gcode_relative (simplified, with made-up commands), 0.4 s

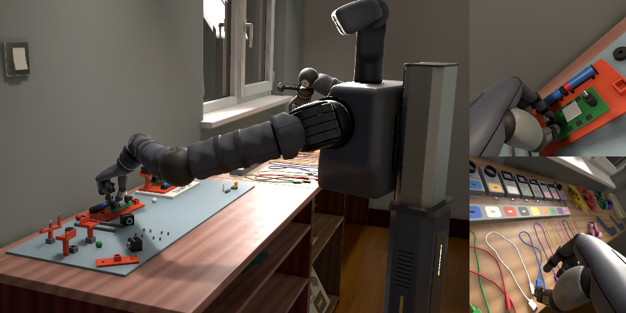R 572 -498 211, -4 -8 -100, 81 -59 1, 13, tips 15 27 124, 15 66 126, 7 44 74, -10 40 66, -22 39 60. L 726 280 52, 6 3 -100, -98 -21 -6, 2, tips 16 -35 124, 16 -58 126, 7 -45 63, -10 -43 56, -22 -42 51. Base. Camera -587 1343 551, 61 -77 -21, -78 -62 2

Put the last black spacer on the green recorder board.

T1 G91 G1 X0.0 Y0.0 Z0.0 A0.0 B0.0 C0.0 S12.0
T2 G91 G1 X-0.1 Y0.0 Z1.1 A0.0 B0.0 C0.0 S8.0
T2 M100 (thumb) -0.9 11.7 2.8
T2 M100 (index) -1.1 -12.7 3.2
